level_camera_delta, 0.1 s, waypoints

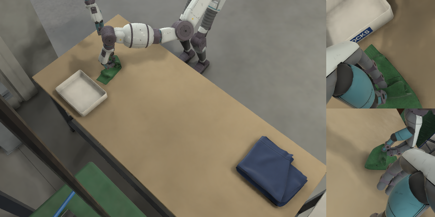R -441 1542 1457, 0 100 0, 28 0 -96, 50, tips 21 23 153, 30 93 154, 6 93 154. L -353 1598 1231, 31 89 33, 62 -46 64, 0, tips 21 -52 151, 29 -71 153, 6 -70 152. Base. Camera 1677, -2 88 48, 100 2 0

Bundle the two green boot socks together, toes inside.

R500500500500501499500t500500501i500501500m499500500 L495509492504493496500t503487495i500510496m500500499 B500500500
